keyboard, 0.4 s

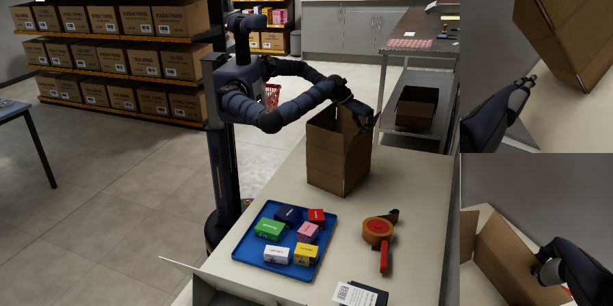R 472 728 1397, 6 100 -3, 91 -7 -40, 0, tips 18 43 122, 21 57 125, 4 53 124, -12 50 120, -27 54 108. L 527 914 1780, 12 97 -21, -49 24 84, 29, tips 56 -104 74, 27 -143 97, 4 -153 102, -18 -145 97, -40 -122 85. Base. Camera 1786, -4 49 87, 100 9 0

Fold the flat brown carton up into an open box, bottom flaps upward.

R> d27 f3 w27 q21 thumb -1 -1 0 index 0 -1 -1 ring 0 -1 0 L> x1
